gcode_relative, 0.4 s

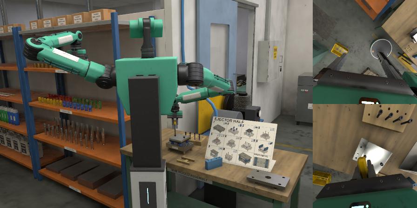R 472 -123 177, 0 1 -100, 2 -100 -1, 15. L 301 504 642, 0 0 -100, 0 -100 0, 110. Base. Camera -1424 -196 773, 97 11 -22, 10 -99 -4

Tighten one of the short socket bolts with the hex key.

T1 G91 G1 X-0.4 Y-0.2 Z0.8 A0.0 B-0.1 C-50.1 S0.0
